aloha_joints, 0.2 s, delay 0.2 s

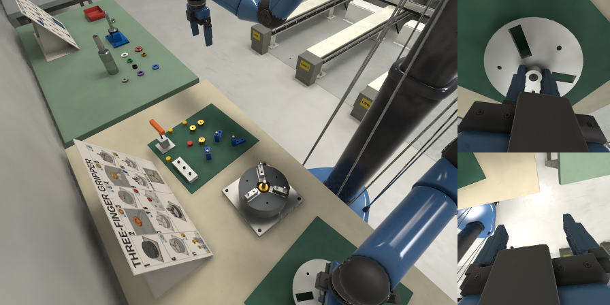R joints 72 27 78 0 -105 -72, 243 -703 227, 0 0 -100, 0 -100 0, 94. L joints 3 10 74 0 -85 -61, 495 238 69, 0 0 -100, -85 -53 0, 28. Torso joints 845. Base. Camera 698 161 763, -31 -49 -82, -81 58 -5
[0.050, 0.183, 1.295, -0.004, -1.479, -1.064, 0.29, 1.249, 0.473, 1.363, -0.001, -1.836, -1.249, 1.00, 0.845, 0.000, 0.000, 0.000]

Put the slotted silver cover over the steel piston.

[-0.172, 0.127, 1.486, 0.002, -1.614, -0.693, 0.19, 1.250, 0.472, 1.364, 0.000, -1.836, -1.250, 1.00, 0.845, 0.000, 0.000, 0.000]
